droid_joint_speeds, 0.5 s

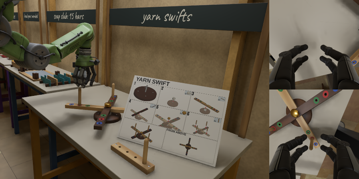R joints -30 -29 76 67 119 150 -58, 389 -14 192, -1 1 -100, -89 -45 0, 37, tips 18 -27 146, 18 26 147, -18 26 147, -18 -26 147. L joints 7 -21 59 68 129 135 -156, 453 246 125, 0 0 -100, -14 -99 0, 34, tips 18 25 147, 18 -25 146, -18 -25 147, -18 25 146. Torso joints 827. Base. Camera 43 -1011 470, 53 81 -27, 85 -53 7

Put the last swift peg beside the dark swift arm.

[0.66, -0.15, 0.13, -0.02, 0.08, -0.11, -0.55, 0.71, 0.000, 0.000, 0.000, 0.000, 0.000, 0.000, 0.000, 0.000, 0.000, 0.000, 0.000, 0.000, 0.00, 0.00, 0.00, 0.00, 0.00, 0.00, 0.00, 0.73, 0.000, 0.000, 0.000, 0.000, 0.000, 0.000, 0.000, 0.000, 0.000, 0.000, 0.000, 0.000, 0.000, 0.000, 0.000, 0.000]
